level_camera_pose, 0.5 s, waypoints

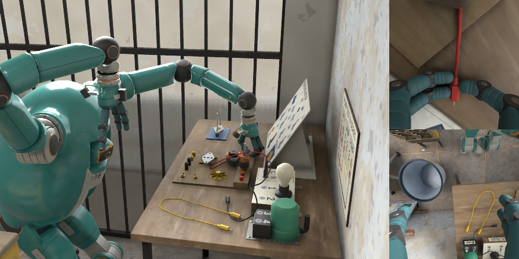R -230 471 1160, 0 100 0, 22 0 98, 126, tips 0 -75 146, 12 74 147, -12 74 147. L 219 777 1684, 10 99 4, -59 2 81, 9, tips 0 15 130, 12 -9 131, -12 -12 131. Base. Camera 778, 0 37 93, 100 1 0
R443618540500600500522500598126t500500500i500500500m500500500 L555694671510599504441502581009t500500500i500500500m500500500 B500500500

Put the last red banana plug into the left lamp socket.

L555693671510599504441502581000t500495498i500500498m500503499
